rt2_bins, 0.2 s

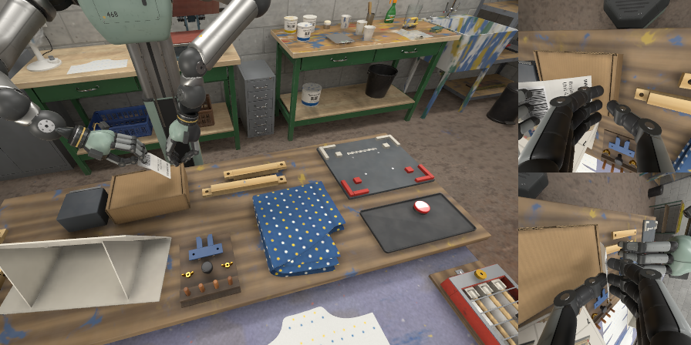R 575 -24 198, -3 74 -67, -2 67 74, 0, tips 0 -4 143, 23 13 147, 0 10 143, -23 13 147. L 566 94 164, 1 -35 -94, 0 94 -35, 6, tips 0 12 145, 23 -10 147, 0 -11 146, -23 -11 147. Base. Camera 1235 211 717, -69 15 -71, 23 97 -1

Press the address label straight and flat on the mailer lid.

0 128 126 122 128 128 128 254 128 128 128 128 128 128 128 128 128 128 128 128 128 128 128 128 128 128 242 128 128 128 128 128 128 128 128 128 128 128 128 128 128 128
